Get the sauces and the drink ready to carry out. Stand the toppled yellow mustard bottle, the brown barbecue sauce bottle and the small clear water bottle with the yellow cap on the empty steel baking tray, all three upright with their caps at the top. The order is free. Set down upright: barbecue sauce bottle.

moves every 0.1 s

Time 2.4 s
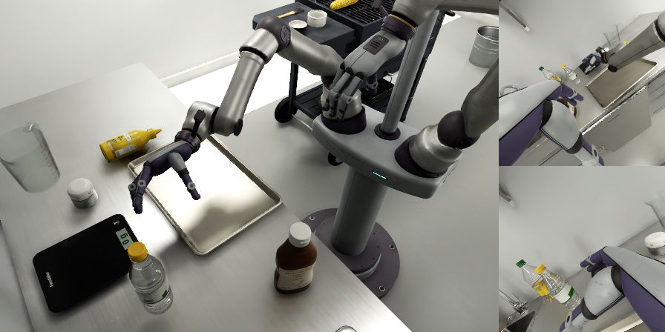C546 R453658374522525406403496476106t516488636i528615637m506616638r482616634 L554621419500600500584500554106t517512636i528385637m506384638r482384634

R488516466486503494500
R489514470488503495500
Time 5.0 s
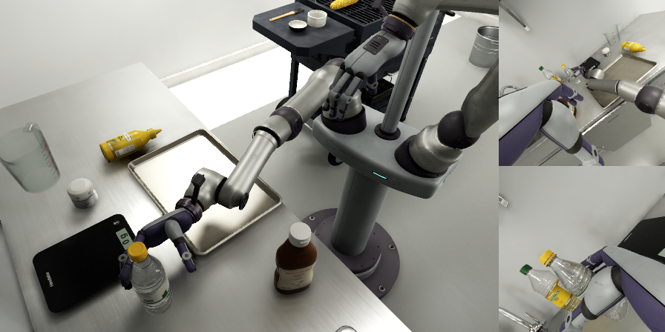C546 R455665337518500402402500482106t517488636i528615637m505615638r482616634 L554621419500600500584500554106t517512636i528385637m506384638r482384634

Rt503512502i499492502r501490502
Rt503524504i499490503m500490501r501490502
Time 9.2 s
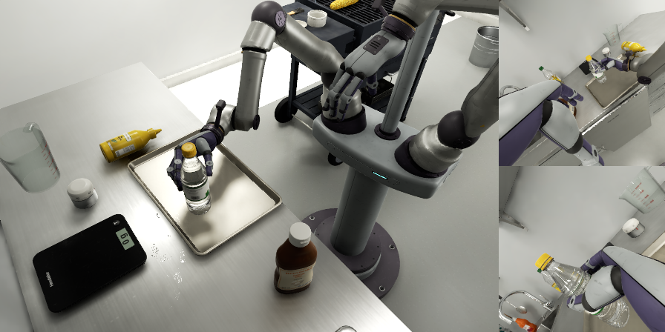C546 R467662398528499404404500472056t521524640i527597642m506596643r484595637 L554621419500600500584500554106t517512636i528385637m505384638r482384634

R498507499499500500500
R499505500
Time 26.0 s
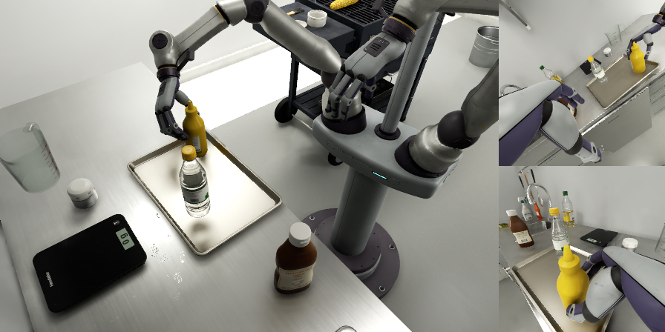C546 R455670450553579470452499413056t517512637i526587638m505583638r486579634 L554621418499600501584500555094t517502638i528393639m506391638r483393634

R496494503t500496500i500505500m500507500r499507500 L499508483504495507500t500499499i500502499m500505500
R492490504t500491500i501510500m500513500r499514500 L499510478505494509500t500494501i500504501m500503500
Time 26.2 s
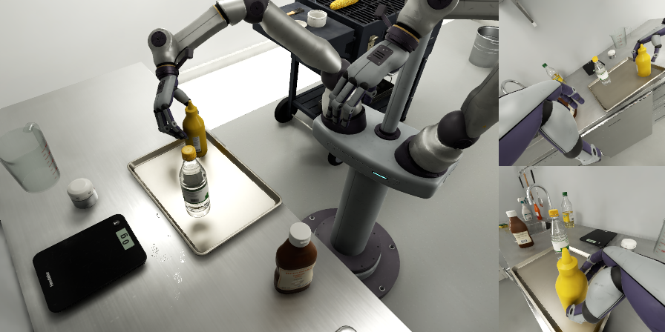C546 R454669451553579470452499413060t517511637i526589638m505586638r485582634 L554623414494600504582503558091t517501637i527394638m506394638r483395634

R488483506t500488500i501514500m500516500r498517500 L498512473506492511500t500479501i499513501m500508500
R485476509t500486500i502516500m500517500r498519500 L497514470507490513500t500501500i500501500m500501500
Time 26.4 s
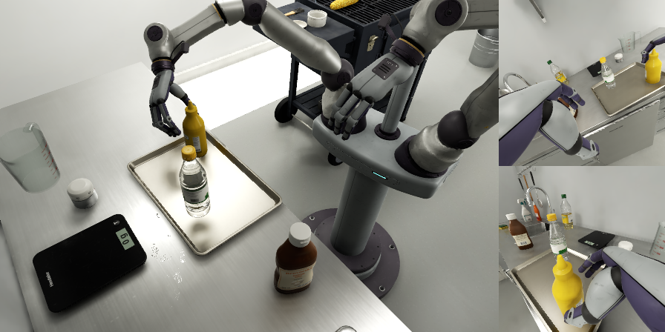C546 R451664453553579470452499413082t517502637i527600639m505599638r484596634 L552626407483598509576507564073t517490638i527402639m505398638r483395634

R485469514t500491500i501510500r499516499 L497516467508490513500
R488464518 L497517465509491513500
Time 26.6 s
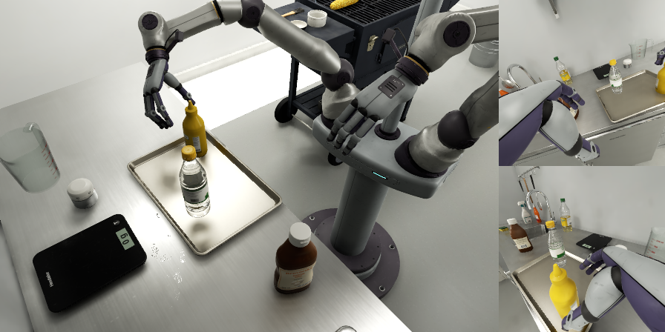C546 R447656456553579469452499413096t517495637i528607638m506607638r483606634 L551630400473595514571510570085t517499637i527398638m505396638r483395634

R497462523 L497516465510492514500
R506461526r500501500 L497516465511494514500
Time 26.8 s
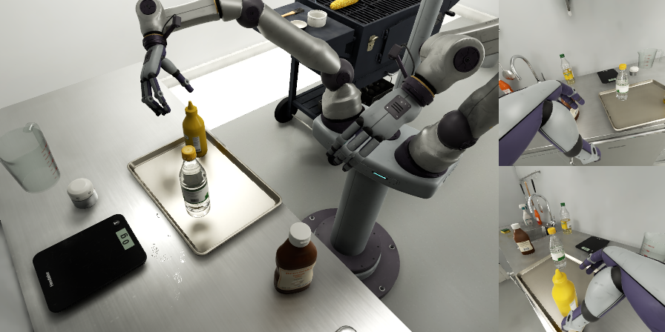C546 R447650460553579470452499413096t517495637i528608638m506607638r483608633 L550632394465592519567511574088t517501637i527397638m505396638r483395634

R511460527 L498516468511495514500
R512463526 L498516470510496515500
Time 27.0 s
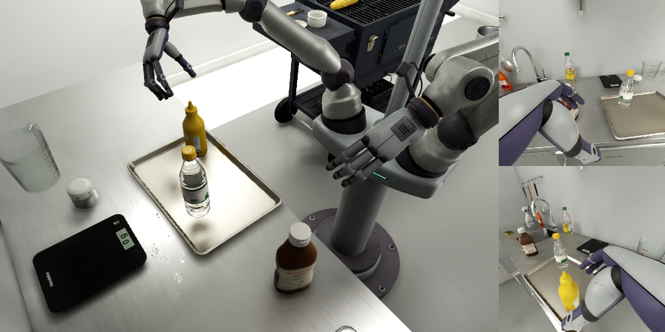C546 R449641466553579469451499413096t517495637i528608638m506607638r483608634 L549636387455586525563511577088t517501637i527397638m505396638r483395634

R513467525 L498515472508495515500
R512472521 L498513474506494514500
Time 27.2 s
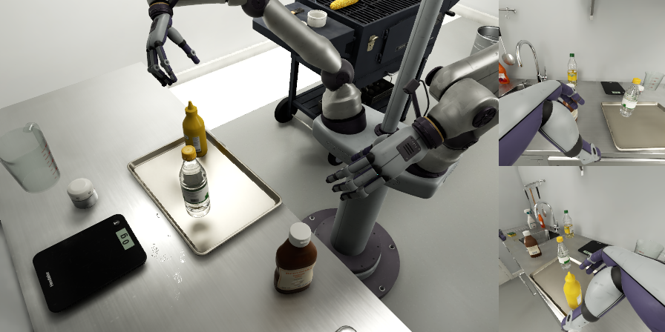C546 R453632473553579469451499413096t517495637i528608638m505607638r483608634 L548640380442576529558513581088t517501637i527397638m505396638r483395634

R511476518 L499512477504493512500
R509480515 L499512479503492510500
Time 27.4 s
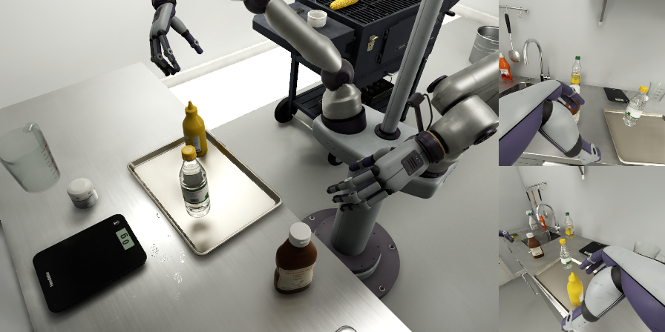C546 R455627476553579469451499413096t517495637i528608638m505607638r483608634 L547642375434570528552516584088t517501637i527397638m505396638r483395634

R508484512 L499511480503490509500
R507488509 L499511481503490507500
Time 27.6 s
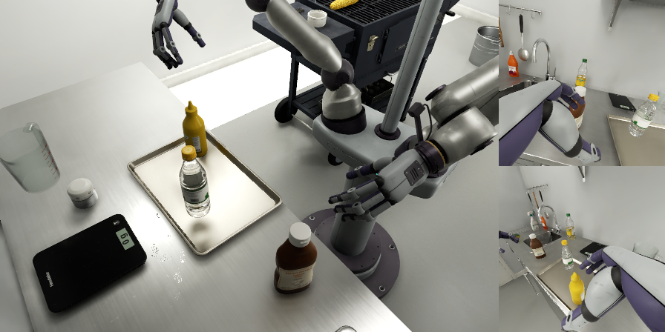C546 R457624479553579469452499413096t517495637i528608638m506607638r483608634 L546644371428565524544517588088t517501637i527397638m505396638r483395634

R504493505 L499511483503491505500
L499509485503491504500
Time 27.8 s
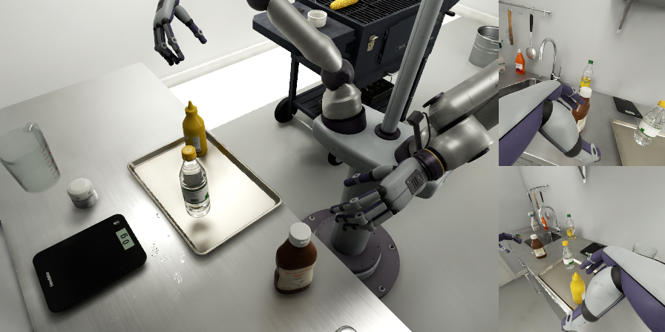C546 R457623480553579469452499413096t517495637i528608638m506607638r483608634 L546646368424561521538516591088t517501637i527397638m506396638r483395634

L498509485503491503500
L497508485504491502500
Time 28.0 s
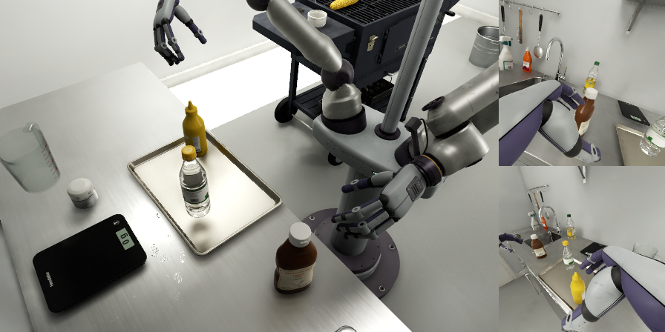C546 R457623480553579469452499412096t517495637i528608638m505607638r483608634 L545647364421559517531514594088t517501637i527397638m506396638r483395634

L497508484505492502500
L498507484505494503500
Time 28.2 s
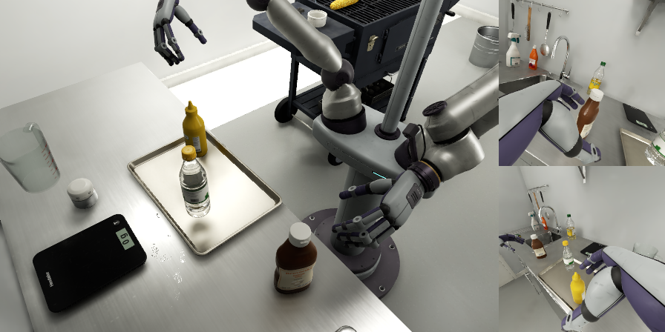C546 R457623479553579470452499412096t517495637i528608638m506607638r483608634 L545649360419557515526511596088t517501637i527397638m505396638r483395634

L498508483505495504500
L498508482506495505500
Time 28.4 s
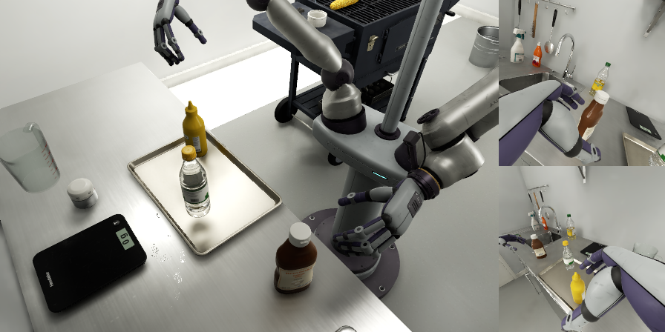C546 R457623479553579470452499412096t517495637i528608638m505607638r483608634 L544651357417554514522508597088t517501637i527397638m506396638r483395634

L498508482506495506500
L498509482505495507500
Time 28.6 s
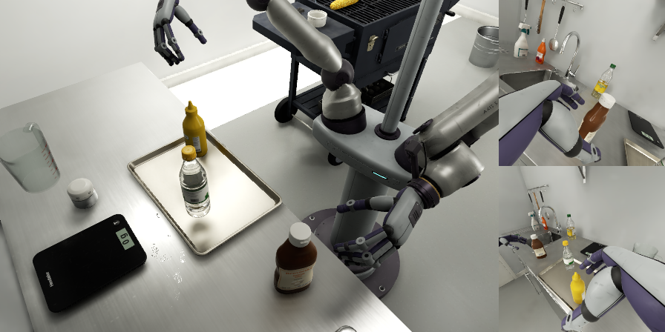C546 R457623479553579470452499412096t517495637i528608638m505607638r483608634 L543652353414549514518505598088t517501637i527397638m505396638r483395634

L498510483504495508500
L498510485503495508500
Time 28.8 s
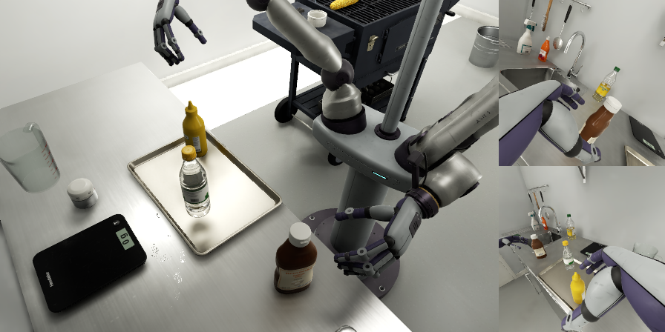C546 R457623479553579470452499412096t517495637i528608638m505607638r483608634 L543654349411544512515503599088t517501637i527397638m506396638r483395634

L498508487503495507500
L498507488502495506500
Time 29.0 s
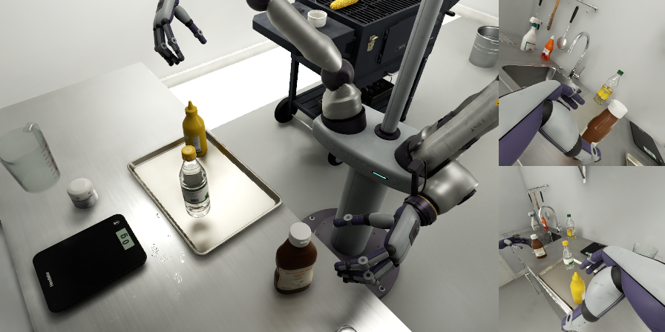C546 R457623479553579470452499412096t517495637i528608638m506607638r483608634 L542655347409540510512501599088t517501637i527397638m506396638r483395634

L498506491501495505500
L499505494501496504500
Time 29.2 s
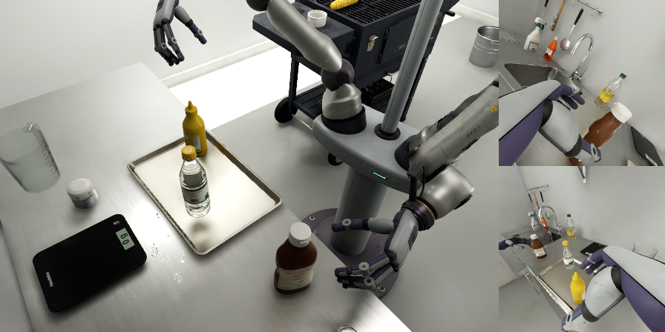C546 R457623479553579470452499412096t517495637i528608638m505607638r483608634 L542657344407536507507501600088t517501637i527397638m505396638r483395634

L500504496501497502500
L500503497
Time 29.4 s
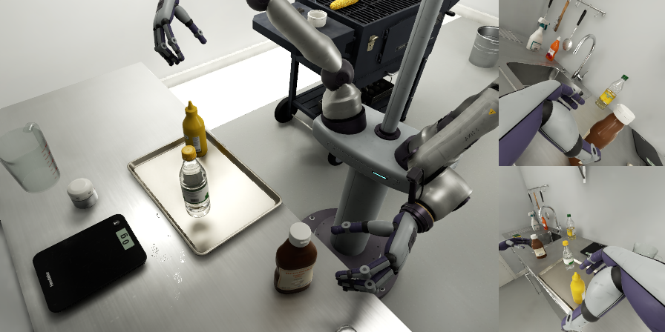C546 R457623479553579470452499412096t517495637i528608638m506607638r483608634 L542657343406535505506500600088t517501637i527397638m505396638r483395634

hold
hold
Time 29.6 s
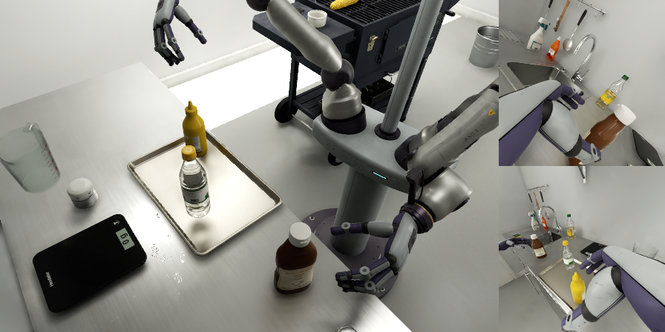C546 R457623479553579470452499412096t517495637i528608638m505607638r483608634 L542658343406535505506500600088t517501637i527397638m505396638r483395634

hold
L489504501t500496500i500505500m500505500r500505500
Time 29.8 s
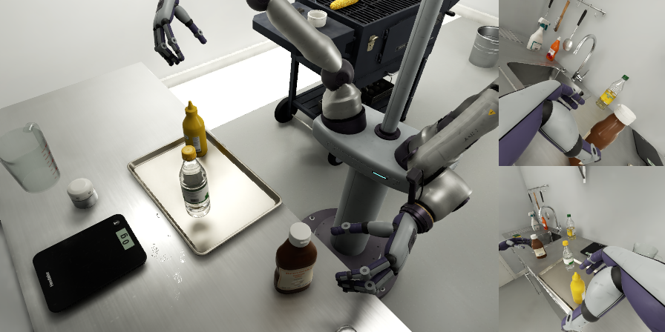C546 R457623479553579470452499412096t517495637i528608638m506607638r483608634 L541658343406535505506500600088t517501637i527397638m506396638r483396634

L478508502t500491500
L472511503t500497500m500505500r500505500
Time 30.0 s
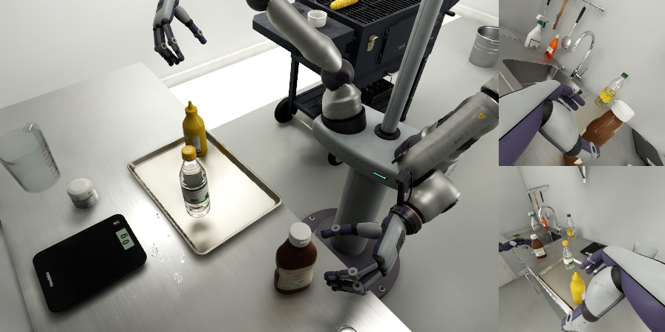C546 R457623479553579470452499412096t517495637i528608638m505607638r483608634 L537659344406535505506500600080t517497637i527400638m505400638r484399634

L471511503500499501500t500497500i500504500m500505500r500505500
L473511503t500501500i500501500m500501500
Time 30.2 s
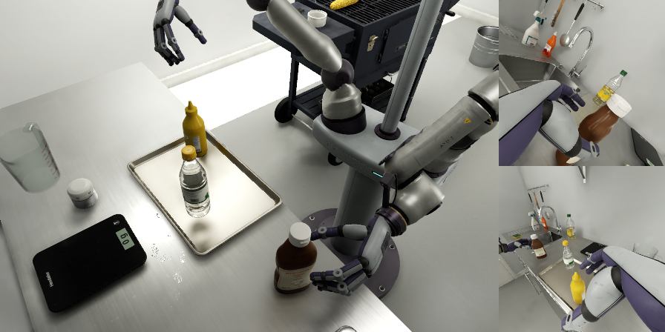C546 R457623479553579470452499412096t517495637i528608638m505607638r483608634 L531662344406534505505500600077t517495637i527402638m505402638r484402634

L477509503t500493500i500504500m500501500r500503500
L482507502t500500499i500502500m500502500
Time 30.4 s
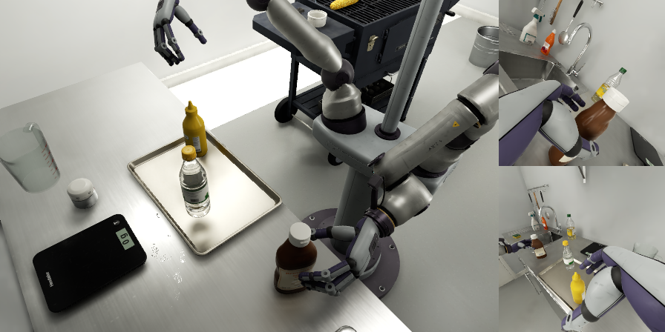C546 R457623479553579470452499412096t517495637i528608638m505607638r483608634 L526664345406534505505500600074t517494637i527403638m506403638r484404634

L487505502t500498500i500502500m500502500
L494503501t500488500i499509500m500506500
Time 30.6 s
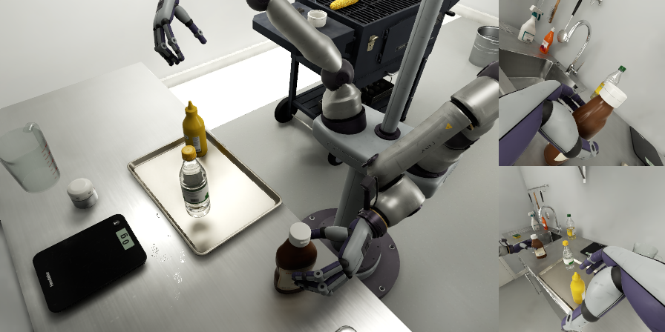C546 R457623479553579470452499412096t517495637i528608638m505607638r483608634 L522665346406534505505500600071t517492637i526405638m505405638r484404634

L498501500t500499500i500501500m500501500
Li500498500
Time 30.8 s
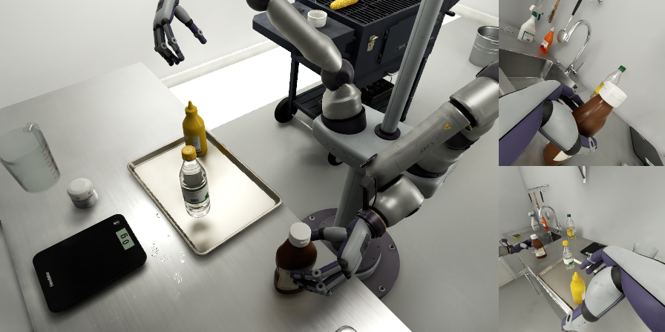C546 R457623479553579470452499412096t517495637i528608638m505607638r483608634 L522665346406534505505500600064t517488637i526409638m505407638r484404634

Lm500498500
Lt500497500i500503500m500503500r500503500
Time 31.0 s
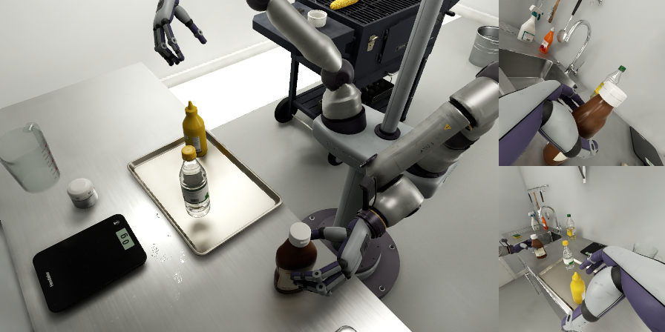C546 R457623479553579470452499412096t517495637i528608638m506607638r483608634 L522665346406534505505500600069t517491637i526406638m506406638r484404634

Lm500505500r500505500
Lt500495500i500504500m500505500r500505500
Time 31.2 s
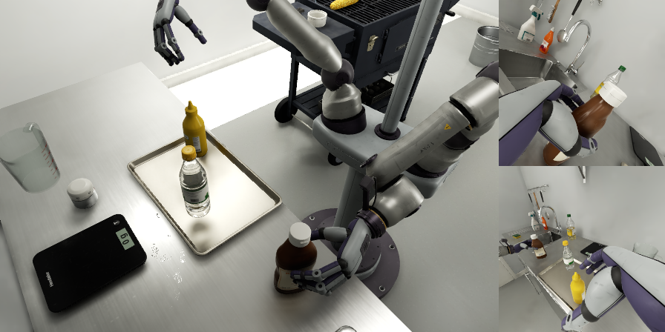C546 R457623479553579470452499412096t517495637i528608638m505607638r483608634 L522665346406534505505500600061t517487637i526410638m506409638r485408634

Lt500496500i500505500m500505500r500505500
Lt500496500i500505500m500505500r500505500
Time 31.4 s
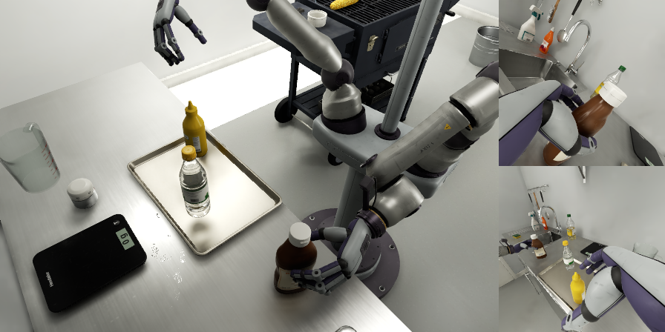C546 R457623479553579470452499412096t517495637i528608638m505607638r483608634 L522665346406534505505500600056t517485637i526412638m506412638r485411634

Lt500496500i500505500m500505500r500505500
Lt500496500i500505500m500505500r500505500
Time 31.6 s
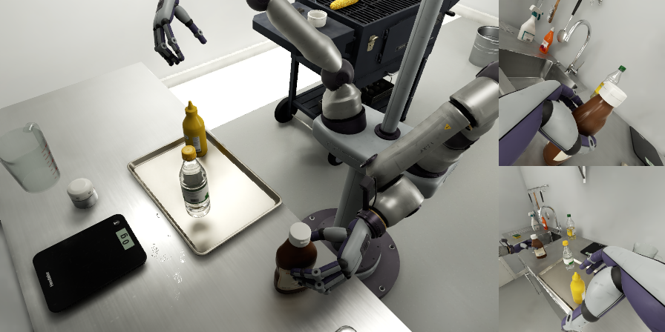C546 R457623479553579470452499412096t517495637i528608638m506607638r483608634 L522665346406534505505500600052t517483637i526415638m506415638r485414634

Lt500496500i499506500m500505500r500505500
Lt500501500i500501500m500505500r500505500
